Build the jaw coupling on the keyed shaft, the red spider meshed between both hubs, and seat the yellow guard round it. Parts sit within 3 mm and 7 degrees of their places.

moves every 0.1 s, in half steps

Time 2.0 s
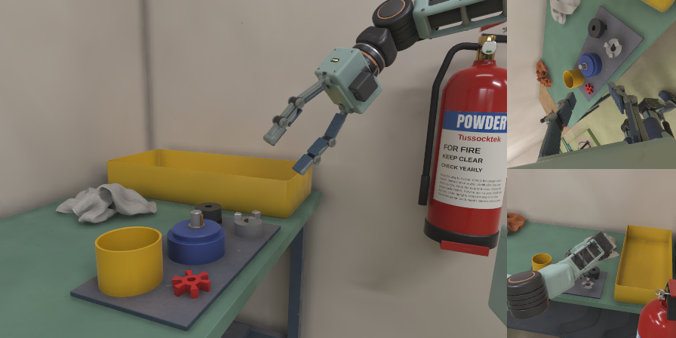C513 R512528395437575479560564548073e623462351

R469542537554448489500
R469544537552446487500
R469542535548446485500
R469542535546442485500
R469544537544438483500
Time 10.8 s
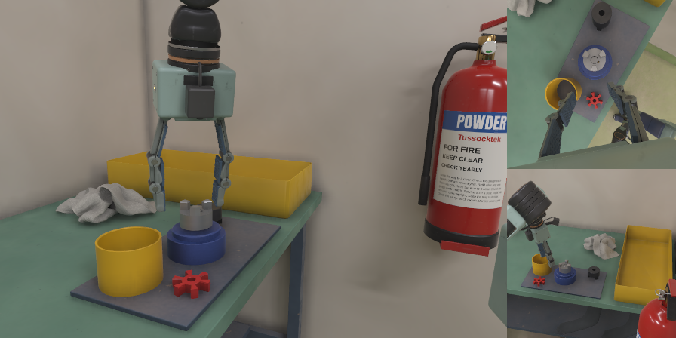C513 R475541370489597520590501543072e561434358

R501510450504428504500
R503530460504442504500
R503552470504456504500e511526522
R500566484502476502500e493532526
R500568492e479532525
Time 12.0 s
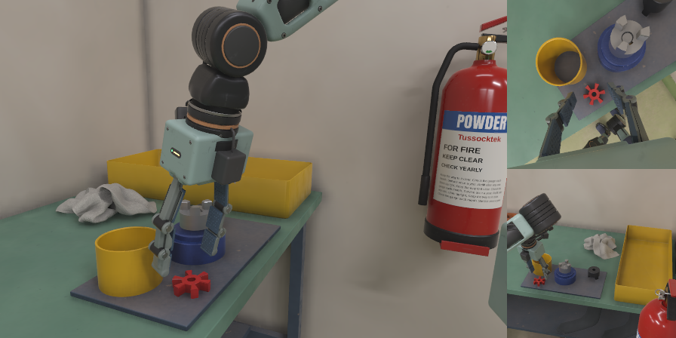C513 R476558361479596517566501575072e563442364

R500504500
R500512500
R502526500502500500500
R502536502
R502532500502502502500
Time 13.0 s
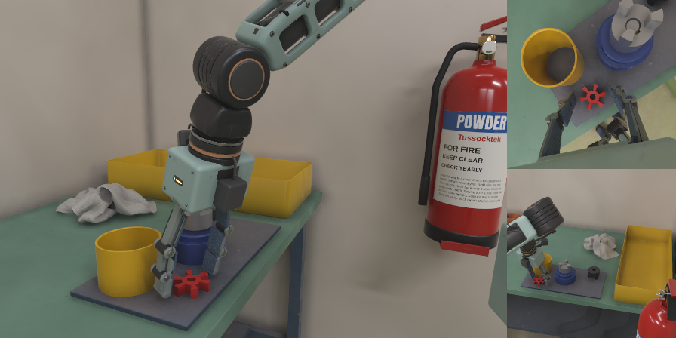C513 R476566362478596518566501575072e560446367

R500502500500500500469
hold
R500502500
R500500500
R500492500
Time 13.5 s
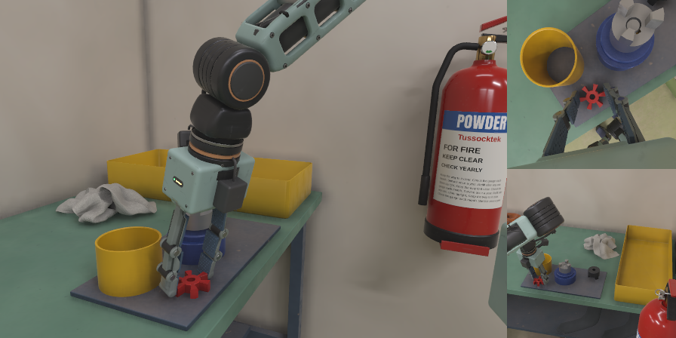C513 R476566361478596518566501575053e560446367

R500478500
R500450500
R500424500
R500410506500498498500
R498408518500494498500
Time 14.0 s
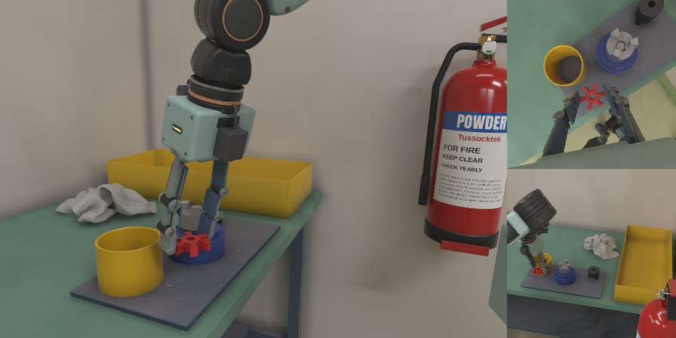C513 R476548362478596518565500576054e566438361

R495414542500488500500e548490489
R494430564500480500500
R494462580498476500500
R492492586500474500500
R492510586502474500500
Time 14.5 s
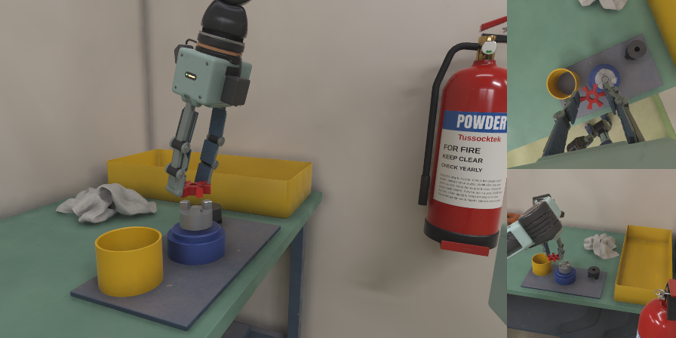C513 R474536381475596513549501587052e576442363

R494518574502478500500
R497514550502486500500
R497508526502492500500
R500502510
hold
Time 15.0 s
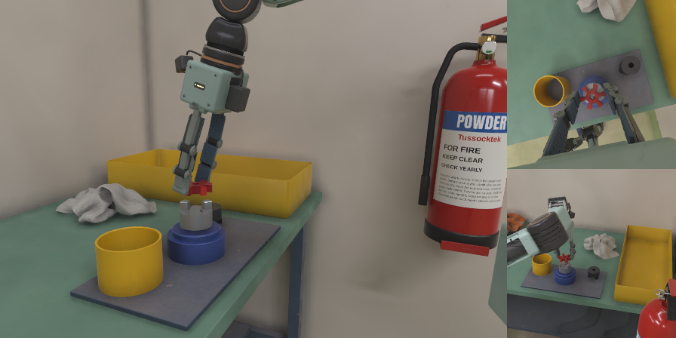C513 R473539391474596511540500592052e576450368

R500500500
hold
R500502500
R498512500498500502500
R498526500e502520510
R498528500e500518510
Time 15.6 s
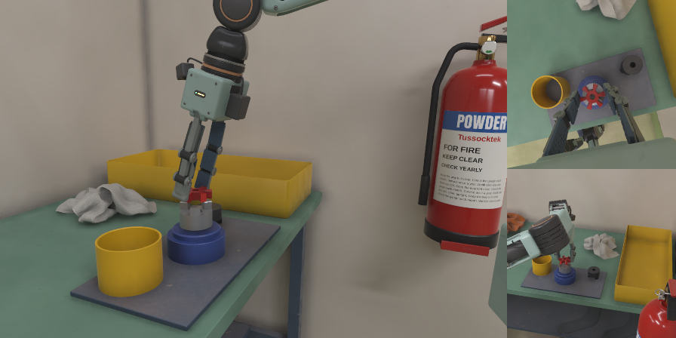C513 R473543391473596510540502592052e576452369

R498524498
R500522500
R500528500
R500538500
R500542498
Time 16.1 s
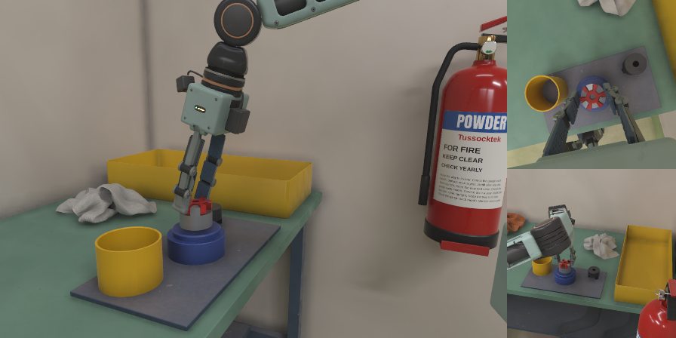C513 R473547391473596511540501592053e575454370

R500532498
hold
R500522500
R500516500
R500510498
R500506498
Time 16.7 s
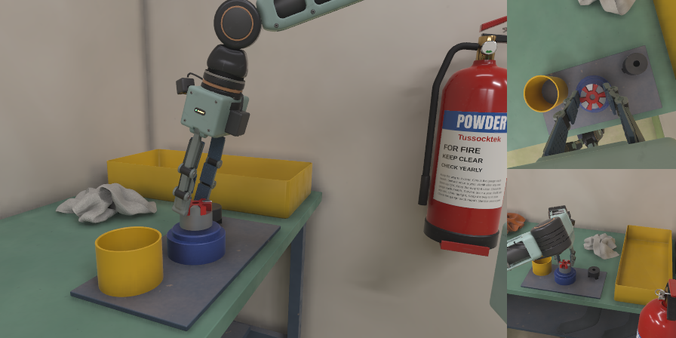C513 R473548391473596511540501592052e575454370

R500504498
hold
hold
R500502498498500500521
R500500498
R500490500
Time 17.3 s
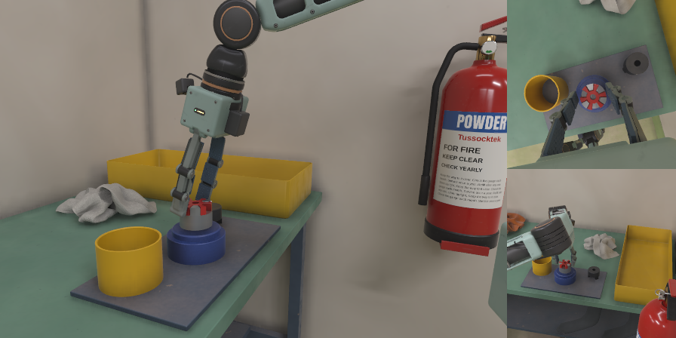C513 R473548391473596510539501592069e575454370

R502476502
R502464508
R502462516500502500500
R503476538500504500500
R504492560502506502500
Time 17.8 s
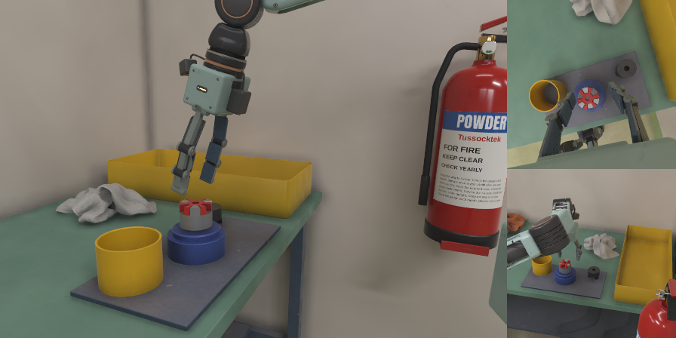C513 R474540397473596511541502591074e576452369

R508502574502506502500
R510504582502506502500e500532514
R510518582502508502500e494540518
R508536580502508502500
R506552566502506502500
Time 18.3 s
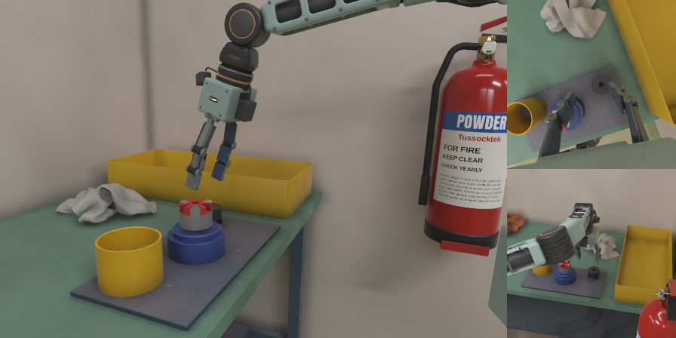C513 R476545418472595513547502588074e575461373

R505560546502504502500
R503548524
R502528508502502500500e492502502
R500512502e492490498
hold
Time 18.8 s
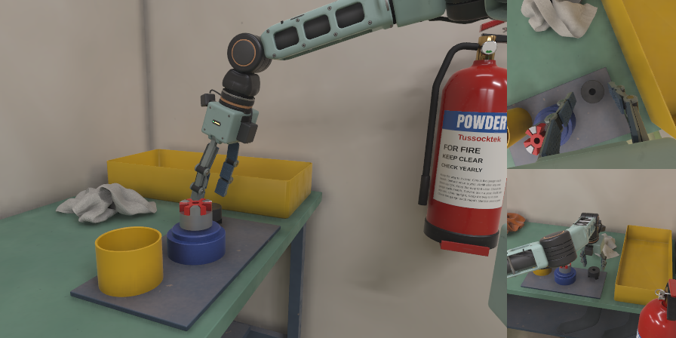C513 R476554423471595514549501587074e573466375

hold
hold
R500504500
R500512500
R498528500
R498538500e492508504
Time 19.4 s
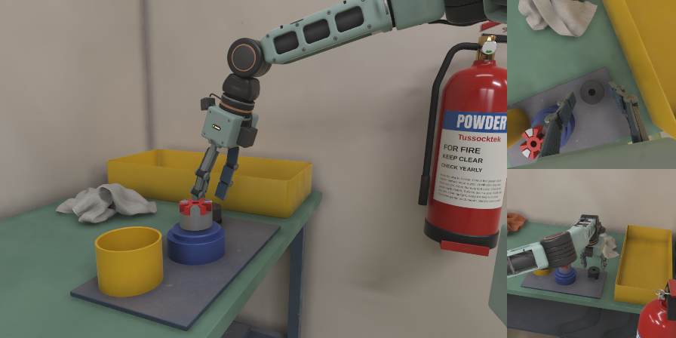C513 R476557423471595514549501587073e573467376

R500532500e490496500
R500520500502498500500e492492498
R500510500
R500504500500500500500
hold
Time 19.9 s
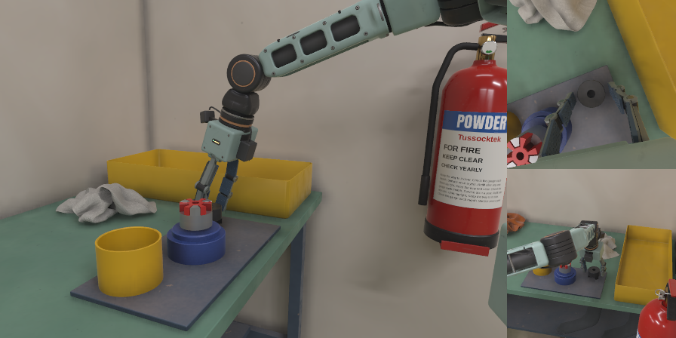C513 R476563423471595515548501588074e571467376

hold
R500500500500500500468
hold
R500502500
R500500500
R500492500
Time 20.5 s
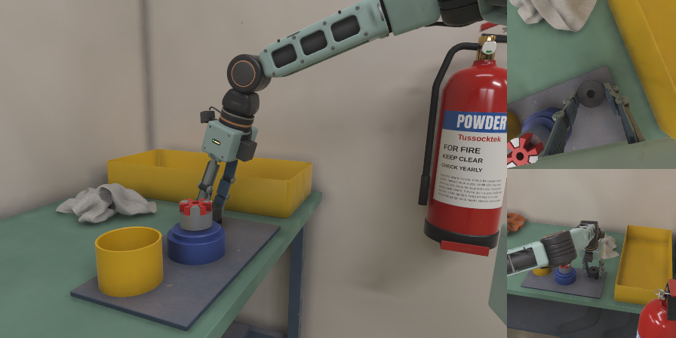C513 R476563423471595515548501588054e571467376

R500480500
R500448500
R500418496500504502500
R499400480500514500500
R499398460500526500500
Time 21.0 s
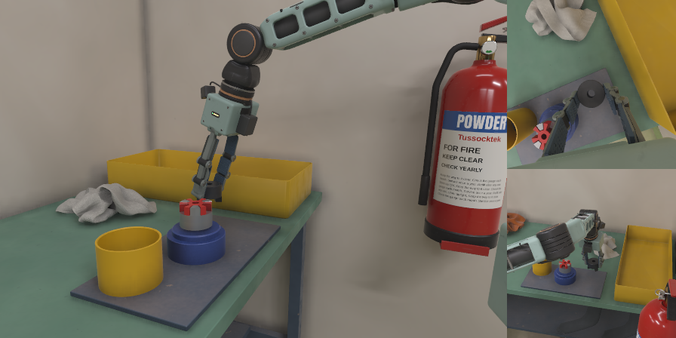C513 R476548421472595516552501585054e572458372

R496410438500542500500
R496426420500554500500
R494458412500560500500
R494488414500558500500
R494506420498556500500
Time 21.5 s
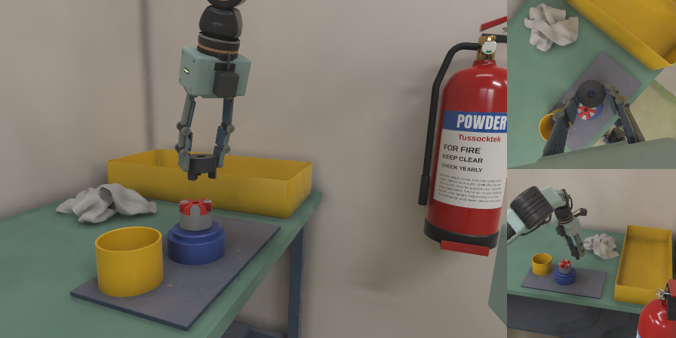C513 R475533401483595528586501551054e565434357

R496510430498550500500
R499510452498534500500
R501504474500518500500
R500500492
hold
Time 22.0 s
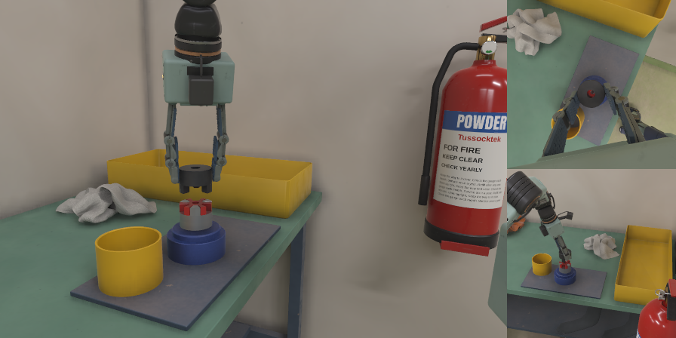C513 R474535390491595531597500526054e557428352

hold
hold
R500510498
R500524496
R500526496
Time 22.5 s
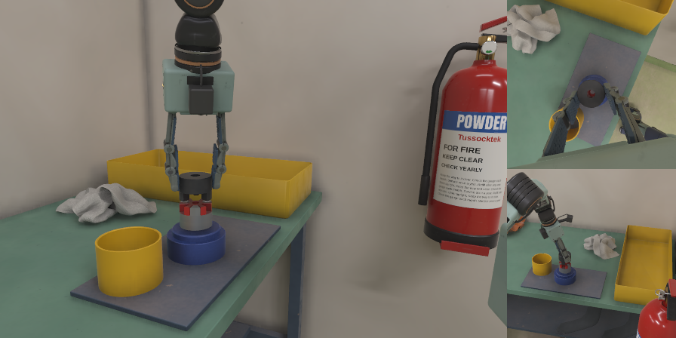C513 R474539389491595530596500526054e556429353

R500520498500500502500
R500522500
R500526500
R500532498
R500538498
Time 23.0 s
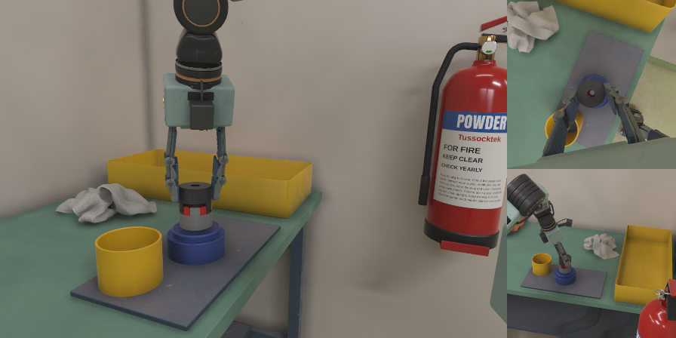C513 R474544389490594532596501527053e555431355

R500532498
hold
R500514498
R500508498
R500502498
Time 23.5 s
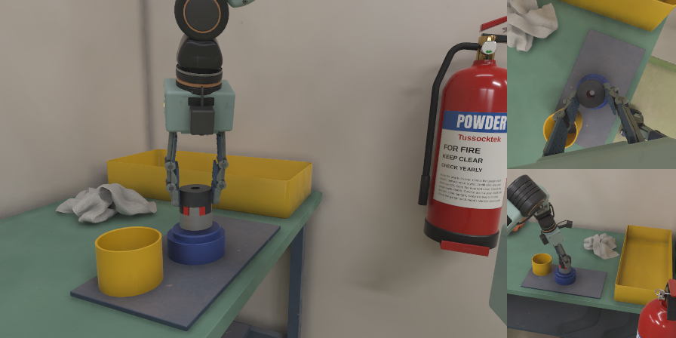C513 R474545389490594531596501527053e554432355

R500498498
R500496498
hold
hold
R500496496498494500500
R500498496498488500500
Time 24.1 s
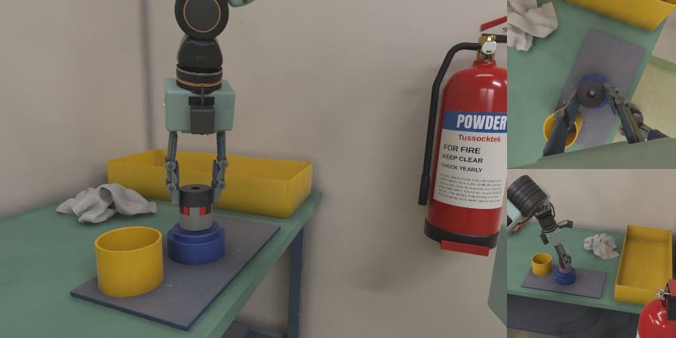C513 R474545389490595530596501528053e555432355

R500498496500486500500
R502498496500486500500
hold
R500500496
hold
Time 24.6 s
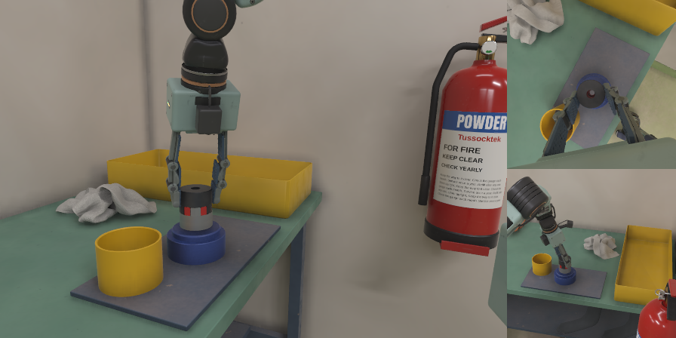C513 R475545389487595530593501536053e557432356

hold
R500500496498500500540
R500500496498500500540
R500500498500500500540
R500498500500498500540
R496488494500496500535
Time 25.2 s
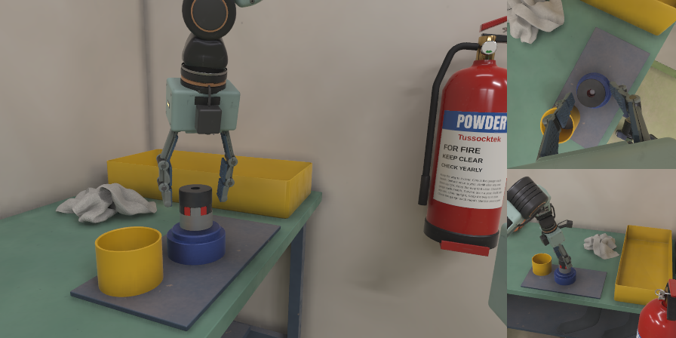C513 R474545389487595529593501537086e557432356

R490476486498494498500
R473460469498484498500
R455450451498474498500
R446462436498468498500
R440488430498466498500
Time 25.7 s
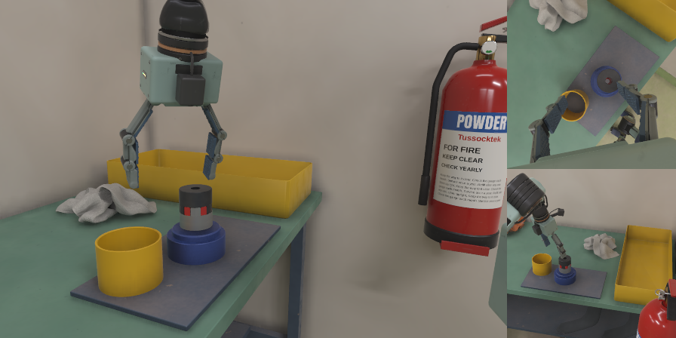C513 R466535379484595525585501553108e556430354

R442518432498466498500
R450538441498470500500
R465554459498480500500
R483562478498490500500
R492548492500496502500
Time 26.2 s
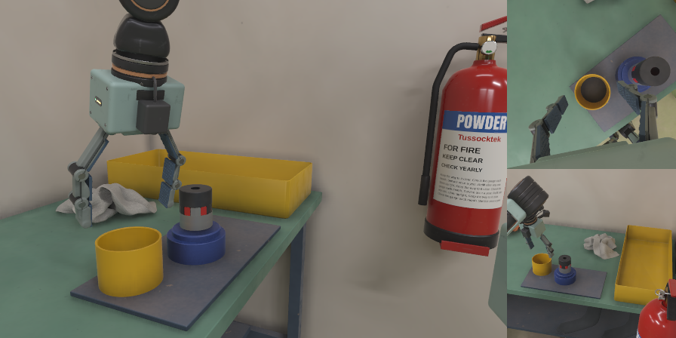C513 R455546365480596520571500570108e546437357

R498528498500498502500
R500510500
hold
hold
hold
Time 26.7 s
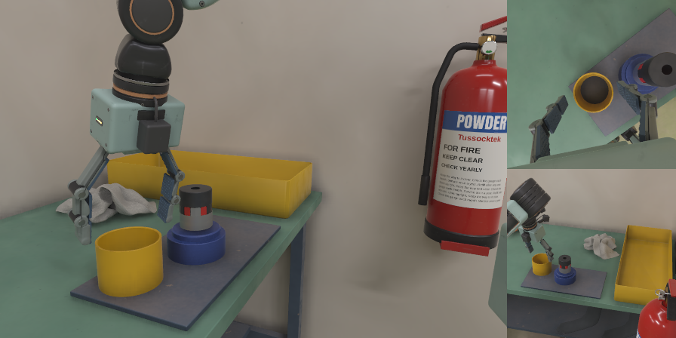C513 R454549365479596520571501571108e545438359

R500504500
R500512502
R500528502
R502540502
R502536502
